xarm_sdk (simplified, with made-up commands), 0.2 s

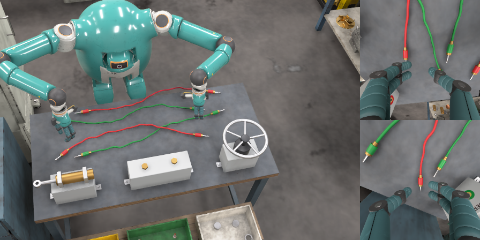R 469 -315 120, 12 -7 -99, 82 57 6, 34, tips 0 -26 146, 12 25 147, -12 25 147. L 493 306 118, 10 10 -99, -93 38 -5, 34, tips 0 26 146, 12 -25 146, -12 -25 146. Base. Camera 1494 -174 1681, -52 20 -83, 27 96 6
right.set_servo_cartesian([468.8, -314.9, 120.5, 176.4, 7.2, 124.5])
right.set_gripper_position(228)
right.move_thumb(0.0, -26.0, 145.6)
right.move_index(11.5, 25.0, 146.9)
right.move_middle(-11.5, 25.0, 146.9)
left.set_servo_cartesian([492.9, 306.3, 118.5, -177.0, 7.5, -111.7])
left.set_gripper_position(229)
left.move_thumb(0.0, 26.1, 145.6)
left.move_index(11.5, -24.9, 146.1)
left.move_middle(-11.5, -24.9, 146.1)
base.move(0.0, 0.0, 0.0)

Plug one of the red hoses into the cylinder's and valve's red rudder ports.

right.set_servo_cartesian([466.0, -315.3, 122.1, 176.3, 7.4, 124.4])
right.set_gripper_position(229)
right.move_thumb(0.0, -26.3, 145.7)
right.move_index(11.5, 25.1, 147.1)
right.move_middle(-11.5, 25.1, 147.1)
left.set_servo_cartesian([490.2, 306.4, 120.0, -176.8, 7.5, -111.7])
left.set_gripper_position(230)
left.move_thumb(0.0, 26.2, 145.9)
left.move_index(11.5, -25.2, 146.2)
left.move_middle(-11.5, -25.2, 146.2)
base.move(32.0, -4.5, -1.5)
